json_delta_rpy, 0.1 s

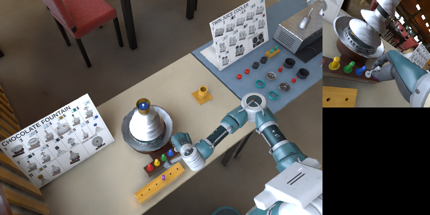R 502 3 106, 16 -7 -99, 95 -26 17, 3, tips 15 38 125, 24 53 125, 6 60 126, -10 43 56, -22 42 51. Base. Camera 161 302 1222, 43 -28 -86, -59 -81 -3

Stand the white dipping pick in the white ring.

{"arm": {"position": {"x": -0.4, "y": 0.1, "z": -2.1}, "grip": 0.00}}
